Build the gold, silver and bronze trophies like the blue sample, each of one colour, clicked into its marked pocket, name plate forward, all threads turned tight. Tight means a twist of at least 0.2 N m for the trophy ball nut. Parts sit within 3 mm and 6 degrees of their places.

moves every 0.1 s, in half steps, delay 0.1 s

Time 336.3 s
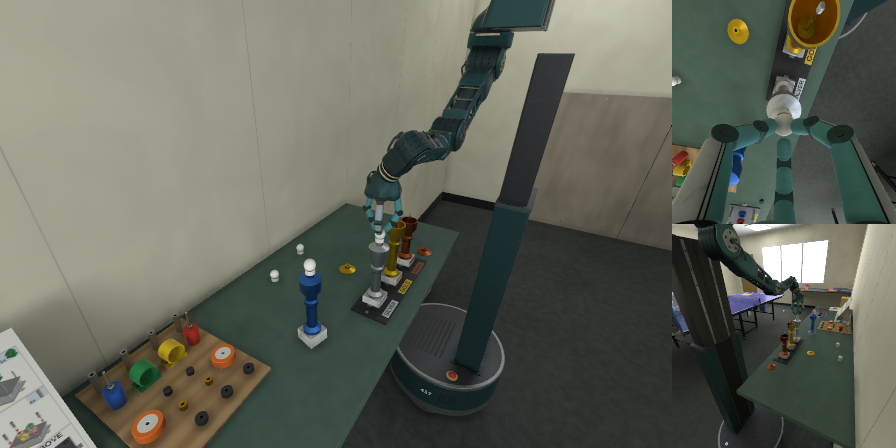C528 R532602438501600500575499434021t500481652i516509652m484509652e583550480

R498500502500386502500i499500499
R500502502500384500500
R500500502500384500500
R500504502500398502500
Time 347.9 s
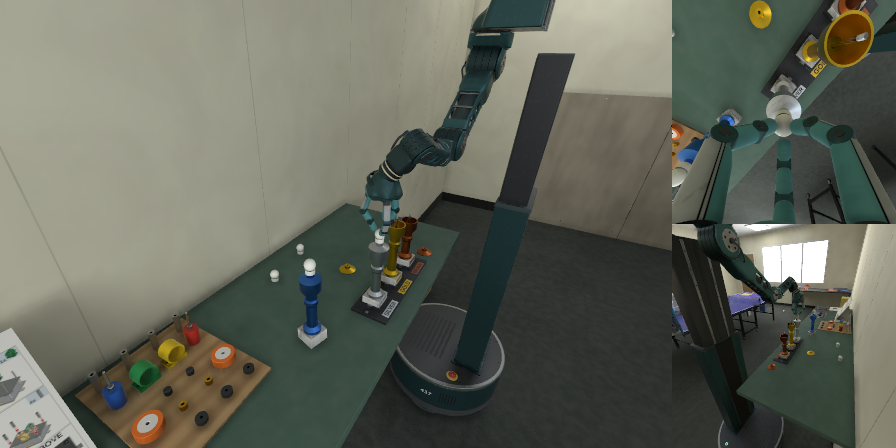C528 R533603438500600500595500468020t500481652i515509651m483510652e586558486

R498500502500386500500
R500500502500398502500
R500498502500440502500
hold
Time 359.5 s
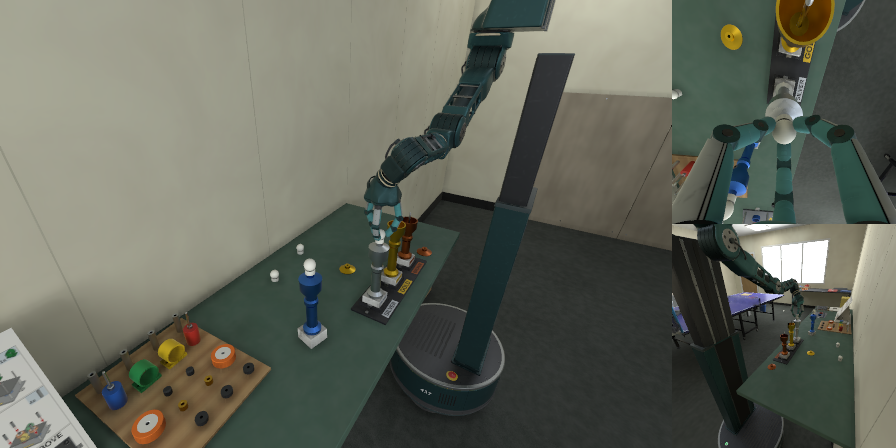C528 R532606439500600499555499417025t500480654i518510654m482510653e581545478

R500480500502504500500t500501496i498499497m502499498
R500482500500456500500t500501495i497498496m503498497
R502490500500420500500t500500498i496498496
R503498505500400502500t500499501i499499499m499500500
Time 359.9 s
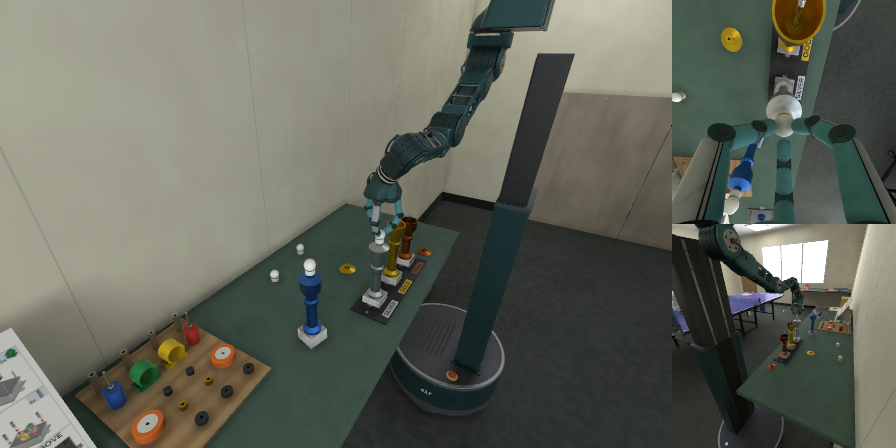C528 R532603438501600500563500423020t500481650i516509651m484509651e580544478

R501498504500390502500t500499503i501501502m498501502
R499500504500386500500
R498500502500386500500
R500502500500386500500i501500501
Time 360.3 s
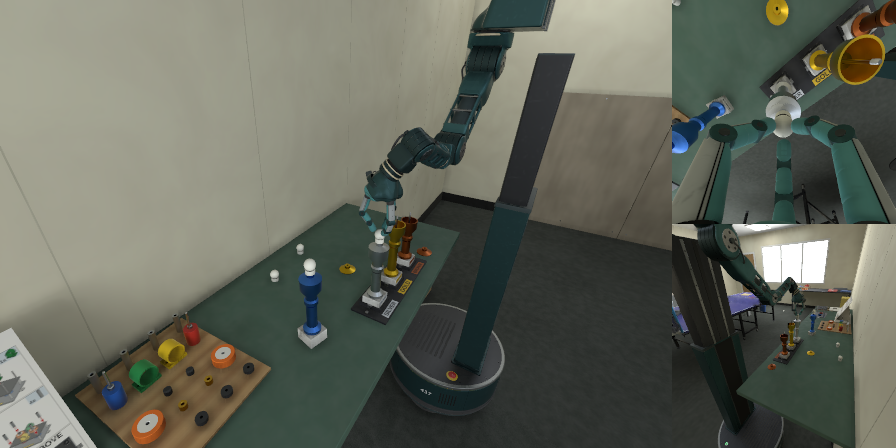C528 R532603439500600500600500491023t500480652i516509652m483510653e587561487

R500502502500388502500
R500510502500422502500
R500524502
R500524500500530498500
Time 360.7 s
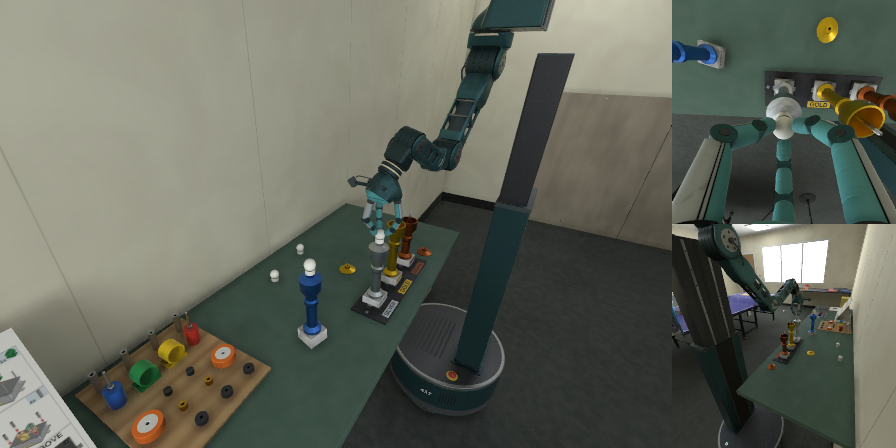C528 R532604439499600500585501553023t500480652i517510653m483510653e588568496

R500512502500582498500
R502506500500610500500t500502500m502499499
R500506500502618500500t500504499i498499499m504498498
R500506500502618500500t500505499m505497498
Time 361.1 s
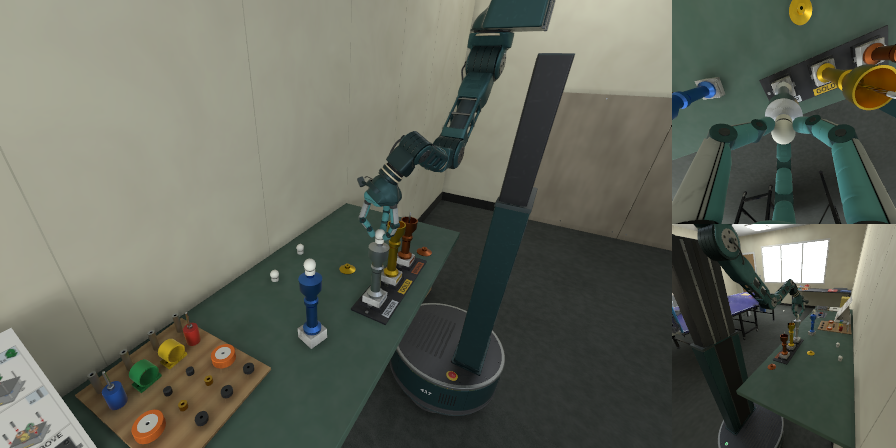C528 R532606439500600499600500500026t500479653i518510653m482511653e588565492

R500504500502618500500t500506499i496498499m506497498
R500504500502606500500t500506498i495497498m507496497
R500504500502588500500
R500504500502578500500
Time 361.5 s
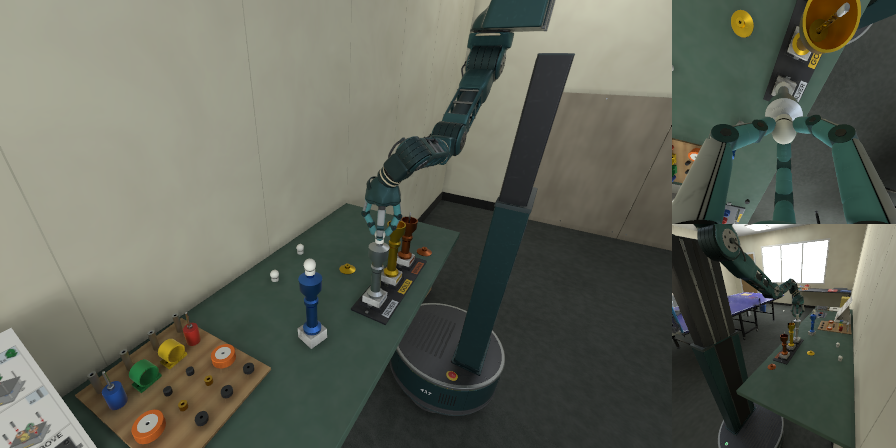C528 R532606439500600499571500430025t500480653i518510653m482510653e584552481

R500494502502556500500
R500482502502528500500
R500478500500484500500
R500484502500440500500t500500499i499500500m500500501
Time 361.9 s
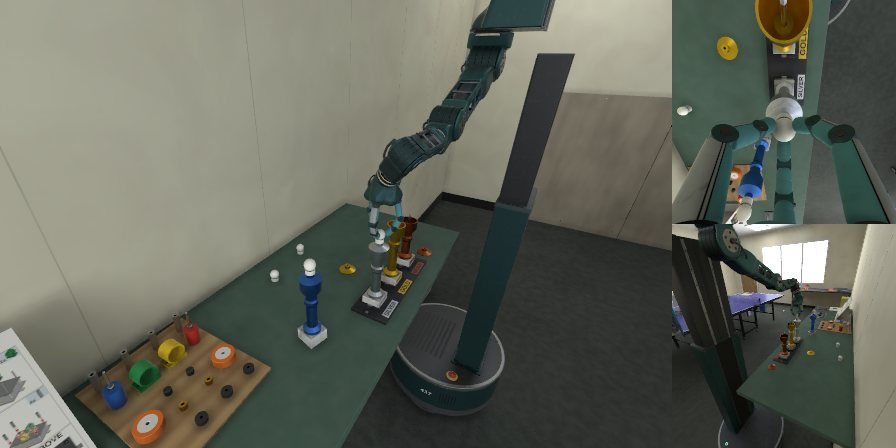C528 R532604438500600500547500412021t500481653i517510652m484509652e579540476

R504494503500410500500t500498500m496502502
R504498503500396500500t500496501m495503503
R500500502500388500500t500499500m498501500
R498500502500386500500
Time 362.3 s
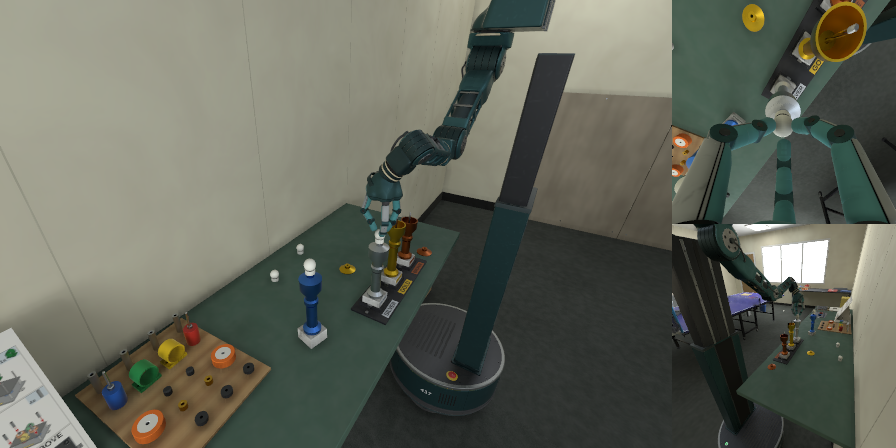C528 R533603439500600500591500459024t500479653i517510652m482510653e585555483

R498500502500384502500t500501500
R500500502500384502500
R499500504500398502500
R500500502500440502500
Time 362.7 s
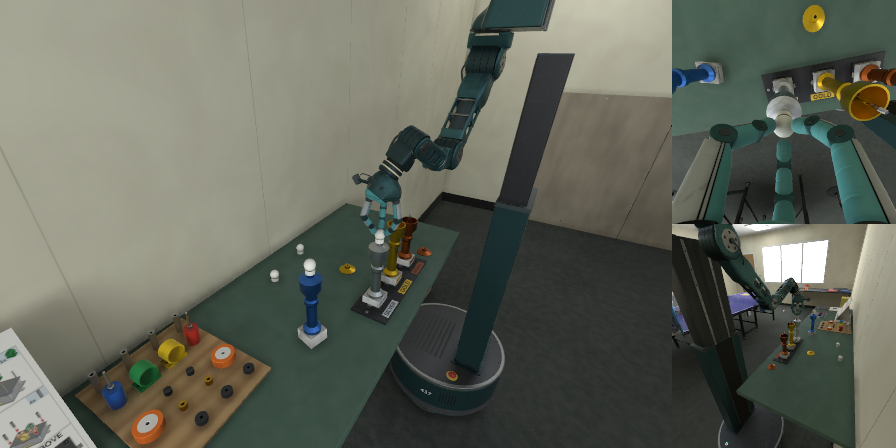C528 R532603439500600500592500539023t500480652i517510652m483510652e588566493

R500500500500480500500
hold
hold
hold
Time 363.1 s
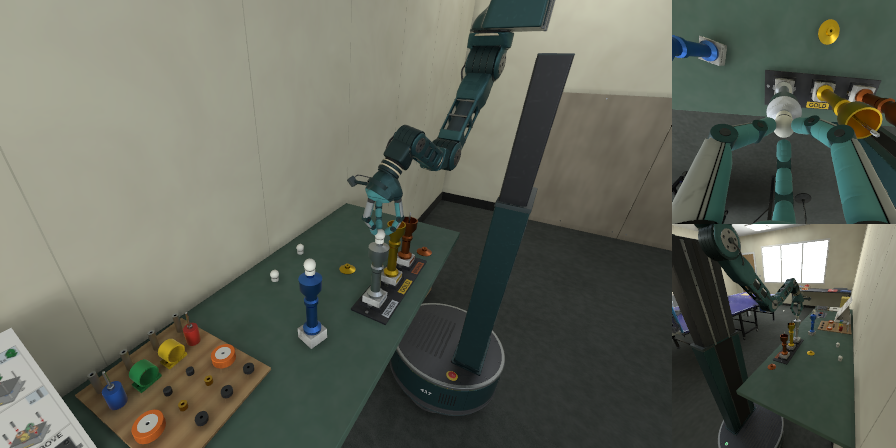C528 R532603439499600500584500554023t500480652i517510652m483510652e588568496

R500514502
R500526502500508500500
R502522502500546500500
R502510500500588498500m502499500
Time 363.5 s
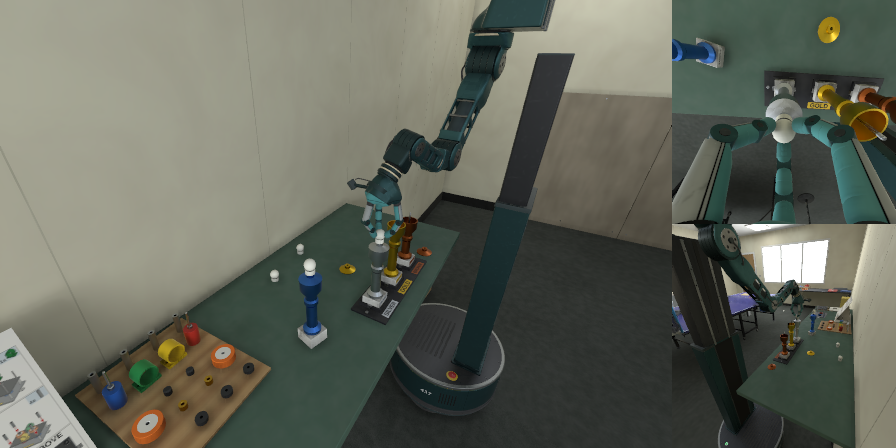C528 R532606439500600500587500549025t500480653i517510653m481511653e588568496

R502506498500612498500t500502500m504498500
R500506500502618500500t500503499m505497499
R500506500502616500500t500505499i498499499m506497499
R500504500502614500500t500506498m506496498
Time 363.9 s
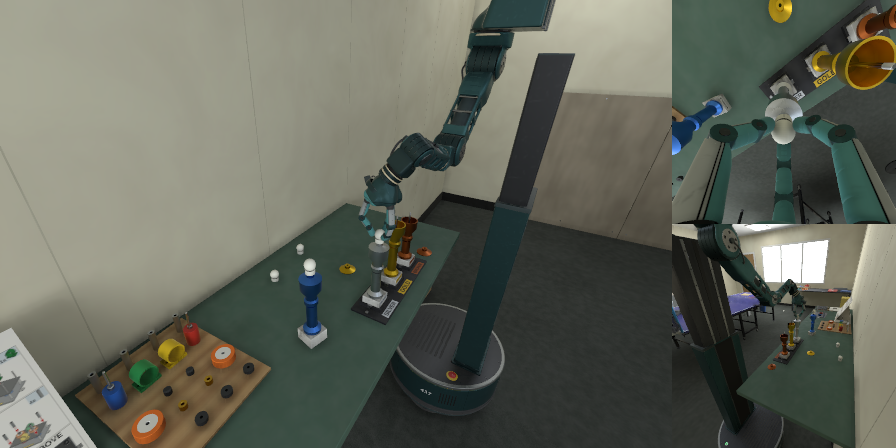C528 R532606439500600499597500474025t500479653i518510653m482510653e587562489

R500504500502600500500t500507498i497498498m507496498
R500506500502584500500
R500504500502574498500
R500494502502552498500
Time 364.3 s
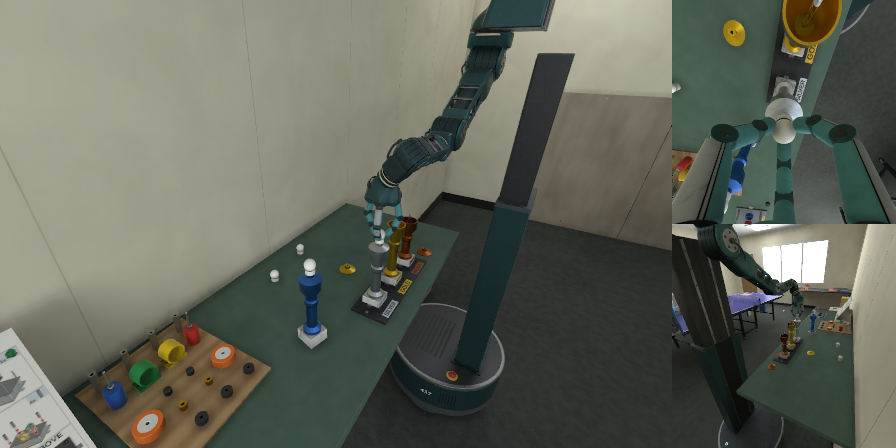C528 R532606439499600500559500420024t500480653i518511652m483510653e582547479

R500480502502520498500t500501499i498499500m500500499
R500480500500474500500m501499497
R502486500498432500500t500500499i497498501
R505496505500406500500t500499500i496498500m500500499
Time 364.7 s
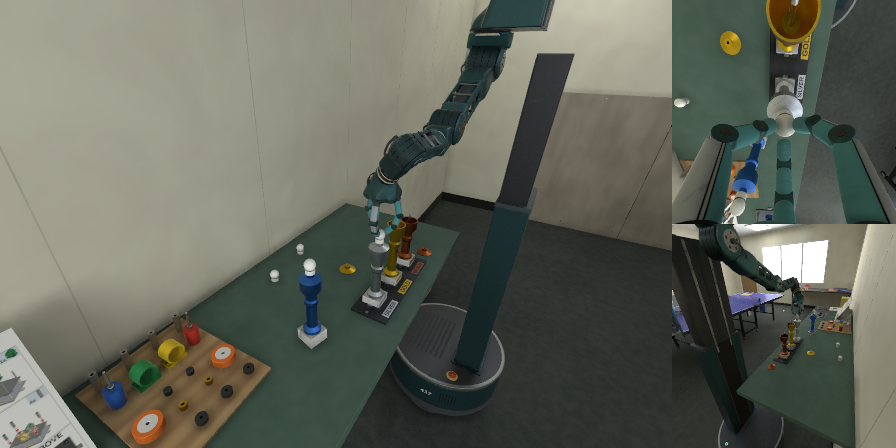C528 R532604438500600500558500419022t500481652i518510653m484509651e580542477

R503498505500394500500m499500501
R500502502500388500500i500500499
R498502502500384500500i502501499
R498500500500384502500i502501500
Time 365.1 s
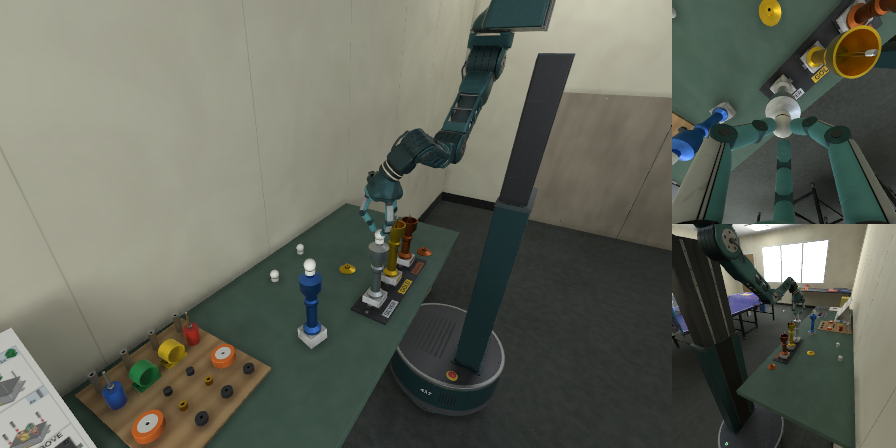C528 R533603439501600500598499482021t500480652i515509652m483510652e586559486

R500500502500384502500i502501500
R500506502500406502500
R500520502500450500500
R500524500500506500500
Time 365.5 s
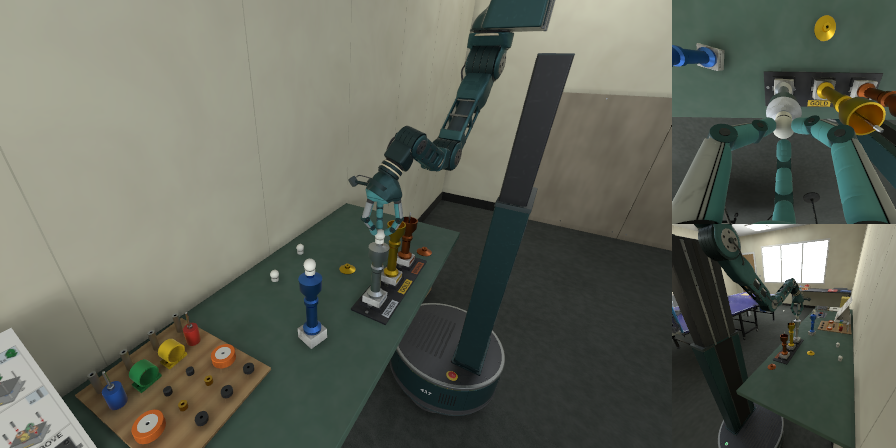C528 R532604439499600500585501552023t500480652i517510652m483510652e588567495

R500518502500562498500
R500508500500600498500t500501501m501499501
R500506500500616500500t500503500i498499500
R500504500502620502500t500505499m504498500
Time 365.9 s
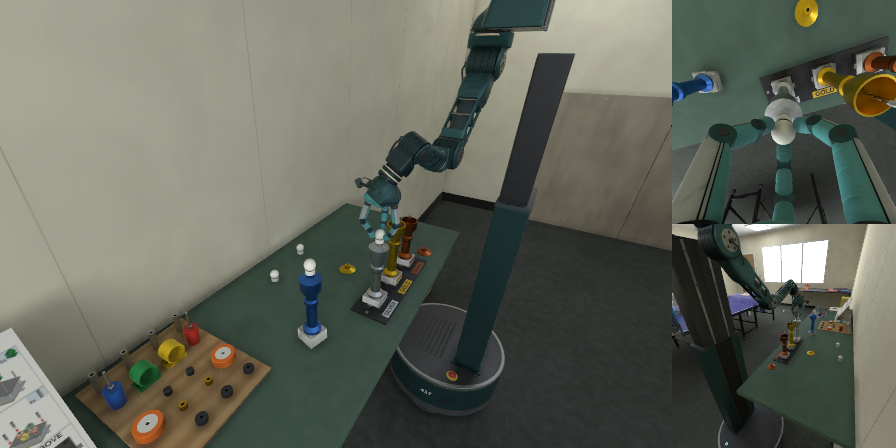C528 R532607439501600500600499508027t500478653i518511653m481511653e588566493

R500500500502618500500t500507498i496497500m506497499
R500496500502608500500t500508497i494497499m508496497
R500496502502592500500
R500496500500578502500
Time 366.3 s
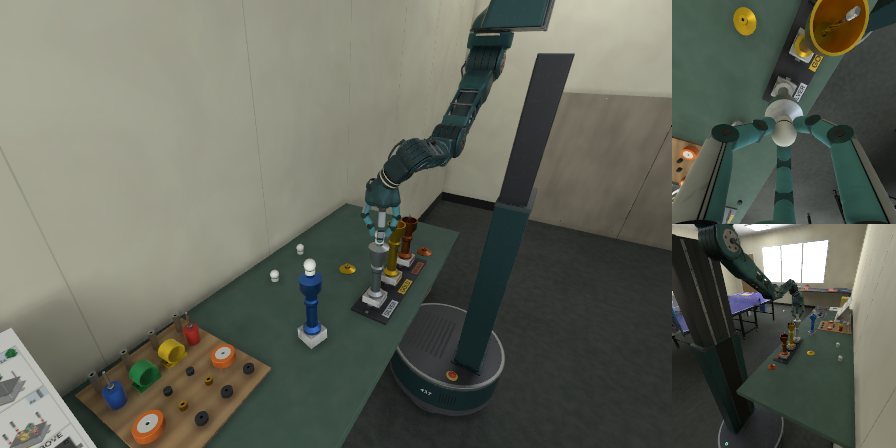C528 R532607439500600500575500434025t500480653i518511654m482510654e584553482

R500492500500564502500t500501498i498499497m502499497
R500480502500538500500i498499496
R500470500500504500500t500503497m501499497
R502480500500458500500t500504497i496498496m503498496
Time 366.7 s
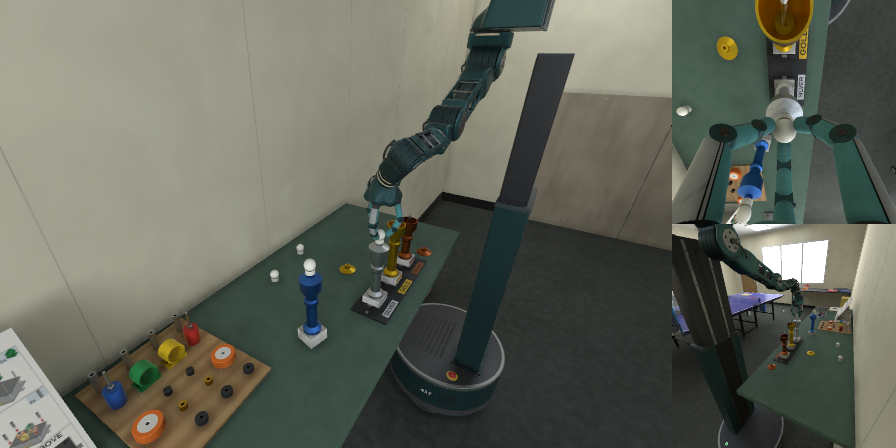C528 R532605439500600500546500411024t500480652i518510652m483510652e579540476

R504496503500422500500t500501500i497498499m501500500
R502502502500402500500t500499502i500500502m500500502
R500500502500392500500t500498502m499501502
R500500502500386500500i502501502m499500501
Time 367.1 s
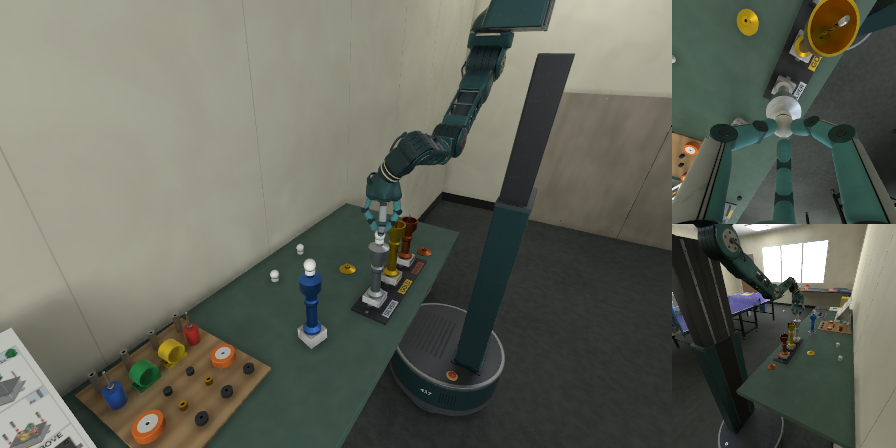C528 R532603438500600500586500449021t500481652i516509651m483510652e584553482

R499502504500384500500
R500502502500384502500
R500500502500386502500
R500510502500418502500
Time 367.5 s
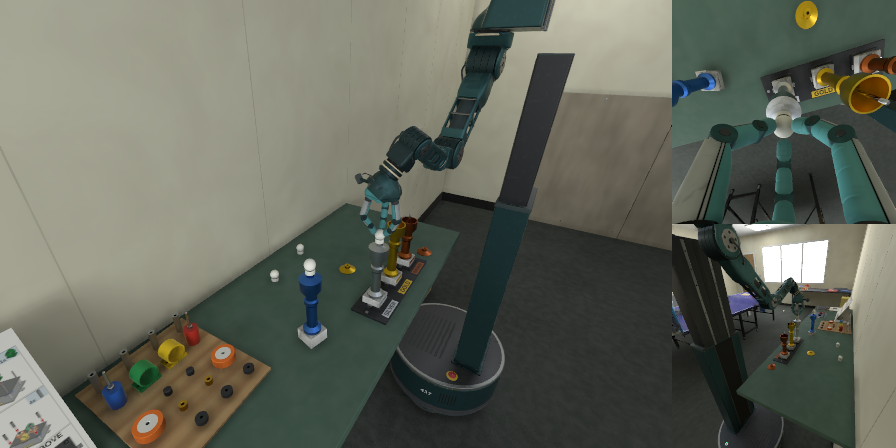C528 R532603439500600500595500530022t500481652i517510652m483510652e588565492

R498522502500464500500
R500524500500524498500
R500514500500578498500m500500501
R502508500500608500500m502499500
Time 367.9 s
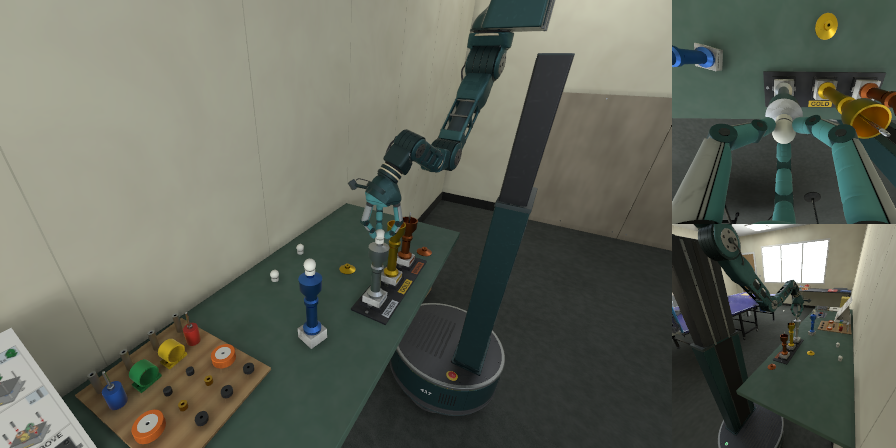C528 R532606439500600500591500541025t500479652i518510652m481511653e588568496

R502504500502618500500t500502500i498499500m504498500
R500504500502618500500t500504500i496498500m506497499
R500500500502618500500t500506499i495497499m507496498
R500498502502604502500t500508498i493496498m508496496
